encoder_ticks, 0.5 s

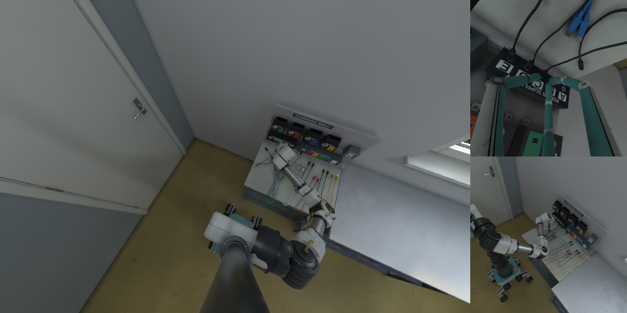R joints 46 27 -70 93 23 -62 -32, 717 -41 865, 60 17 -78, -18 98 8, 14, tips 0 -26 199, 6 4 200, -6 4 200. Torso joints 439. Base. Camera 37 19 1942, 38 18 -91, 41 -91 0
2577,2357,1250,3105,2305,1343,1684,14,0,-26,199,6,4,200,-6,4,200,439,0,0,2048

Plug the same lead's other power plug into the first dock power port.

2616,2355,1218,3104,2399,1360,1564,13,0,-26,199,5,3,200,-5,4,200,439,0,0,2048
